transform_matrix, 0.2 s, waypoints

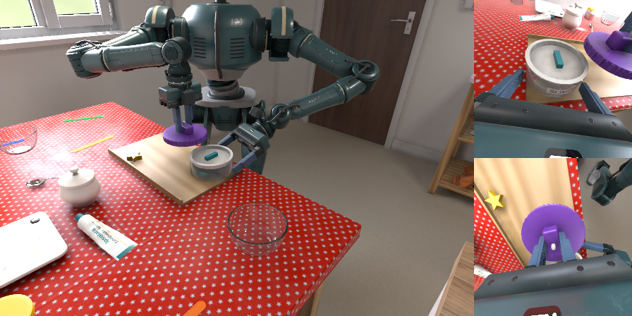R 403 -73 858, -1 0 -100, -73 68 0, 25. L 454 52 784, 52 -74 -43, -82 -58 0, 110. Base. Camera 1167 128 1196, -87 -5 -50, -6 100 0
right matrix: -0.680 -0.733 -0.008 0.403 -0.733 0.680 -0.004 -0.073 0.008 0.003 -1.000 0.858; gripper: 0.025
left matrix: 0.252 -0.818 0.518 0.454 -0.349 -0.576 -0.739 0.052 0.903 0.005 -0.430 0.784; gripper: 0.110
base: 0.000 0.000 0.000

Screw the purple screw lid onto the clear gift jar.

right matrix: -0.693 -0.721 0.000 0.439 -0.721 0.693 0.005 -0.030 -0.004 0.004 -1.000 0.859; gripper: 0.001
left matrix: 0.251 -0.818 0.518 0.458 -0.350 -0.576 -0.739 0.048 0.903 0.004 -0.430 0.784
